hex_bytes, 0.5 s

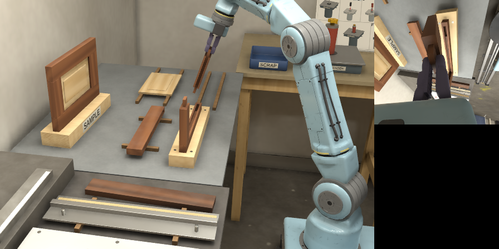R 83 445 1429, -30 95 2, 94 30 -14, 7. Base. Camera 1503, 1 44 90, 100 -2 0

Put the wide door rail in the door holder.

62A7108DD4D389981CFFF800800800
